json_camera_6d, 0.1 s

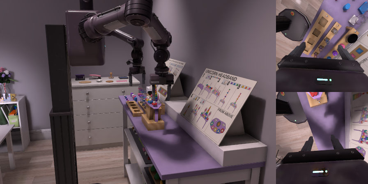R 114 31 1166, 1 97 24, 100 -2 5, 60. L -5 -61 1705, 1 97 23, 75 -16 64, 110. Base. Camera 514, -1 -97 -23
{"right": {"position": [0.114, 0.031, 1.166], "rotation": [-0.056, -0.234, 0.971, 0.998, -0.021, 0.053], "gripper": 0.060}, "left": {"position": [-0.005, -0.061, 1.705], "rotation": [-0.663, -0.163, 0.730, 0.748, -0.156, 0.645], "gripper": 0.110}, "base": [0.000, 0.000, 0.000]}

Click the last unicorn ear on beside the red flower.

{"right": {"position": [0.115, 0.039, 1.146], "rotation": [-0.039, -0.234, 0.971, 0.999, -0.017, 0.036], "gripper": 0.060}, "left": {"position": [-0.005, -0.061, 1.705], "rotation": [-0.663, -0.162, 0.731, 0.748, -0.156, 0.645], "gripper": 0.110}, "base": [0.000, 0.000, 0.000]}
